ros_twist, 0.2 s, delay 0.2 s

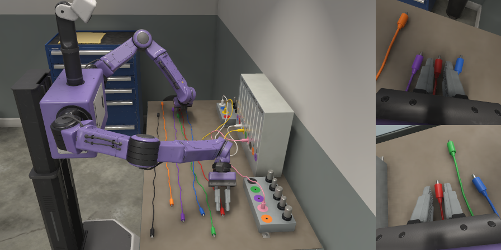R 585 -372 868, -5 -71 -71, -100 7 -1, 23. L 481 410 868, -11 70 -71, 99 15 0, 20. Base. Camera 382 -1207 1684, 8 87 -50, 100 -8 2

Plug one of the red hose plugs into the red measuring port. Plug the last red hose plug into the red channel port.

right_twist: {linear: {x: 0.000, y: 0.000, z: 0.000}, angular: {x: 0.00, y: 0.00, z: 0.00}}
right_gripper: {position: 0.000}
left_twist: {linear: {x: 0.000, y: 0.000, z: 0.000}, angular: {x: 0.00, y: 0.00, z: 0.00}}
left_gripper: {position: 0.000}
cmd_vel: {linear: {x: 0.000, y: 0.000}, angular: {z: 0.00}}
